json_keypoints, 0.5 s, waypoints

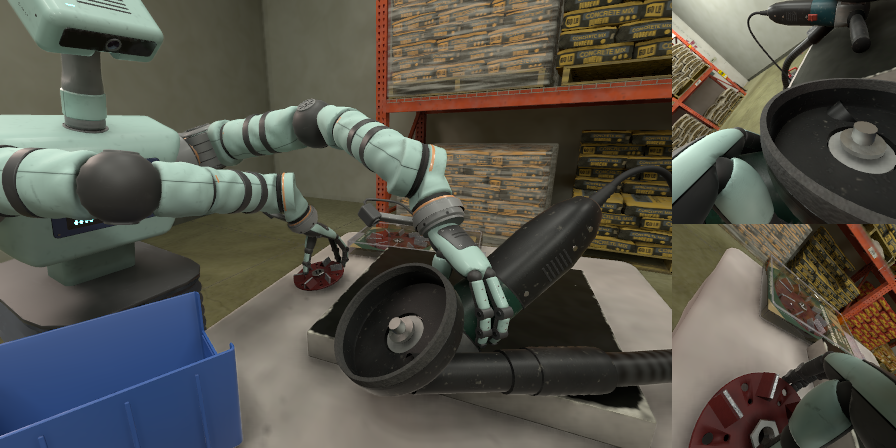R 426 287 767, 0 -2 -100, 41 91 -2, 77, tips 12 -6 105, 18 84 106, 3 84 106. L 774 87 840, 7 -9 -99, -87 47 -10, 55, tips -1 -6 103, 21 -73 105, 6 -76 106. Camera 857 -287 1066, -54 79 -27, 83 56 -3
{"right": {"points": [426.5, 288.8, 887.1, 406.2, 242.4, 768.0, 445.9, 331.0, 766.3], "thumb": [12.2, -5.6, 104.6], "index": [17.6, 83.8, 105.9], "middle": [3.5, 84.5, 105.7]}, "left": {"points": [765.7, 97.0, 959.4, 741.1, 104.7, 836.3, 807.1, 68.9, 844.0], "thumb": [-0.9, -6.2, 102.6], "index": [20.6, -73.0, 105.4], "middle": [6.2, -75.6, 105.9]}}

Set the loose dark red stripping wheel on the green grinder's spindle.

{"right": {"points": [429.1, 289.1, 883.2, 404.4, 233.7, 768.1, 445.4, 325.1, 759.2], "thumb": [12.8, -32.0, 88.6], "index": [17.6, 110.5, 89.4], "middle": [3.4, 110.6, 90.4]}, "left": {"points": [766.3, 98.7, 962.7, 748.2, 102.8, 840.3, 801.5, 74.1, 846.6], "thumb": [9.9, -52.1, 89.7], "index": [17.5, -45.0, 100.0], "middle": [5.1, -58.6, 103.5]}}
